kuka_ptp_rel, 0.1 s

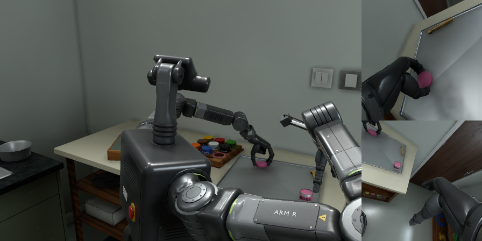R joints 119 60 -82 124 -90 81 -134, 417 -186 230, 0 0 -100, 94 34 0, 96, tips 15 -12 123, 21 106 124, 4 106 125, -13 107 122, -28 104 102. L joints 113 57 -123 83 94 -37 12, 599 364 23, 0 0 -100, -97 24 0, 46, tips 15 -16 124, 24 -78 125, 6 -77 125, -10 -40 60, -21 -40 54. Torso joints 238. Base. Camera -221 -781 646, 34 89 -29, 93 -36 -1

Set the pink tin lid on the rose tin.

L: PTP_REL {A1 1.77, A2 0.12, A3 1.03, A4 0.39, A5 0.44, A6 -2.60, A7 0.03}
L: GRIP(31.2)
L: SET_ring({ring_x 0.1, ring_y -0.1, ring_z -1.4})
L: SET_little({little_x -0.1, little_y -0.2, little_z -0.9})
